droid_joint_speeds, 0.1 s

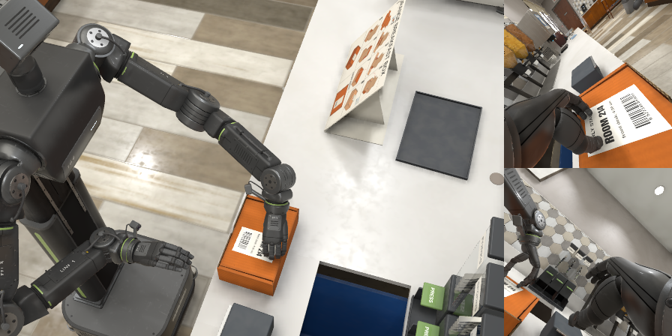R joints 6 51 -63 128 -72 -67 103, 430 -157 1071, 86 5 -51, 52 -1 86, 62, tips 12 2 104, 18 77 106, 3 76 105, -11 77 102, -23 78 91. L joints 56 6 -52 45 75 -63 -58, 608 -10 983, 1 -3 -100, -20 98 -3, 38, tips 13 -14 104, 18 -64 105, 4 -66 106, -11 -64 102, -23 -66 92. Torso joints 891. Base. Camera 815 -641 2323, -20 53 -83, 95 32 -3

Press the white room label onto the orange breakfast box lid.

[-0.02, 0.01, -0.01, 0.02, -0.03, -0.02, 0.00, 0.23, 0.000, 0.000, 0.000, 0.000, 0.000, 0.000, 0.000, 0.000, 0.000, 0.000, 0.000, 0.000, 0.000, 0.000, 0.000, 0.02, 0.60, -0.14, 1.03, 0.15, -0.23, 0.57, 0.52, 0.000, 0.000, 0.000, 0.000, 0.000, 0.000, 0.000, 0.000, 0.000, 0.000, 0.000, 0.000, 0.000, 0.000, 0.000, 0.002, 0.000, 0.000, 0.00]
